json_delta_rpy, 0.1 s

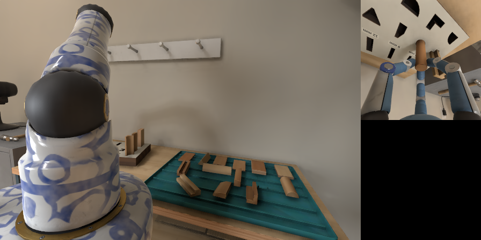R 489 460 120, 19 24 -95, -34 93 17, 19, tips 0 -20 146, 18 11 146, -10 5 144. Base. Camera -145 -261 314, 93 35 -15, 35 -93 3

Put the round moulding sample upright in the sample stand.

{"arm": {"position": {"x": 0.0, "y": 0.1, "z": -0.4}, "grip": 0.15, "thumb": {"thumb_x": 0.0, "thumb_y": -7.5, "thumb_z": 2.7}, "index": {"index_x": 7.5, "index_y": 8.6, "index_z": 3.6}, "middle": {"middle_x": -2.2, "middle_y": 1.1, "middle_z": 0.4}}}
